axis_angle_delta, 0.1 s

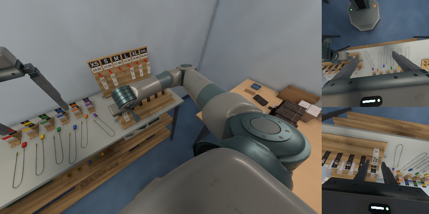R 558 -109 128, 52 -1 -85, 1 100 0, 46. L 473 131 373, 0 0 -100, 0 100 0, 128. Base. Camera 118 -46 620, 53 -39 -75, -60 -80 0

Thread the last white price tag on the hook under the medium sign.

right position: 0.2 0.0 -0.4
left position: 0.0 0.0 0.0
base: 0.0 0.0 0.0
